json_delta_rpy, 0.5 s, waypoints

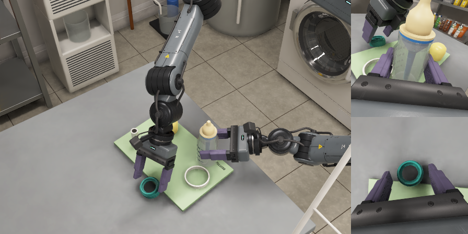R 703 8 847, 46 24 -86, 35 -93 -8, 77. L 522 18 882, 75 -64 -17, -65 -76 0, 62. Camera 1011 632 1891, -36 -56 -75, -83 56 -3

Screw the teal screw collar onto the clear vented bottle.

{"right": {"position": {"x": 11.3, "y": 5.1, "z": -20.2}, "rotation": {"roll": 0.3, "pitch": -0.6, "yaw": 0.1}, "grip": 0.72}, "left": {"position": {"x": -0.3, "y": -0.3, "z": -0.1}, "rotation": {"roll": 0.2, "pitch": 0.2, "yaw": -0.1}, "grip": 0.55}}
